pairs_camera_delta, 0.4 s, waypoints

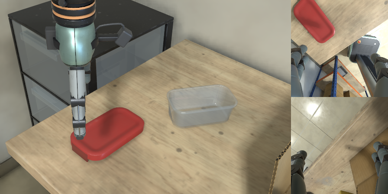R 216 291 291, -5 78 62, -6 -62 78, 126, tips 0 -75 146, 12 74 147, -12 74 147. L -111 5 563, -7 79 61, 15 62 -77, 125, tips 0 72 146, 12 -70 147, -12 -70 147. Camera 548, 5 -78 -62

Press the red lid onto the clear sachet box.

R: position x=+0 y=-1 z=+2 | L: position x=+38 y=-23 z=+97 rotation rx=-1.4 ry=-22.7 rz=-9.0 grip=-10 thumb thumb_x=+0 thumb_y=-5 thumb_z=+1 index index_x=+0 index_y=+5 index_z=+1 middle middle_x=+0 middle_y=+5 middle_z=+1
